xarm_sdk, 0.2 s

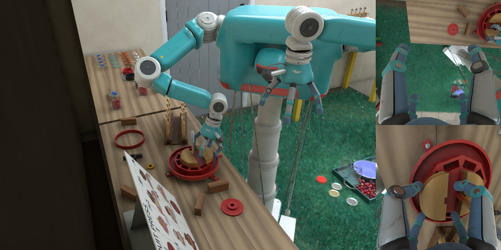R 278 -208 897, 17 -19 -97, -7 -98 18, 75, tips 0 -45 123, 45 0 123, 0 44 122, -45 0 123. L 480 96 1261, 0 0 -100, 0 -100 0, 126, tips 0 73 123, 73 0 123, 0 -73 123, -73 0 123. Base. Camera 1242 116 1664, -78 -32 -53, -36 93 -3
right.set_servo_cartesian([278.4, -208.2, 896.5, 169.3, -10.7, -2.2])
right.set_gripper_position(508)
right.move_thumb(0.0, -44.5, 122.7)
right.move_index(44.6, 0.0, 122.5)
right.move_middle(0.0, 44.3, 122.4)
right.move_ring(-44.7, 0.0, 122.9)
left.set_servo_cartesian([480.1, 96.1, 1261.0, 180.0, 0.1, 0.0])
left.set_gripper_position(850)
left.move_thumb(0.0, 72.7, 123.1)
left.move_index(72.8, 0.0, 123.1)
left.move_middle(0.0, -72.8, 123.1)
left.move_ring(-72.8, 0.0, 123.1)
base.move(0.0, 0.0, 0.0)

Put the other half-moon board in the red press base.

right.set_servo_cartesian([287.2, -218.3, 901.2, 162.2, -17.2, -0.5])
right.set_gripper_position(512)
right.move_thumb(0.0, -44.2, 122.8)
right.move_index(45.0, 0.0, 122.6)
right.move_middle(0.0, 45.1, 122.5)
right.move_ring(-44.9, 0.0, 122.9)
left.set_servo_cartesian([480.1, 95.9, 1261.0, 180.0, 0.1, 0.0])
base.move(0.1, 0.0, 0.0)
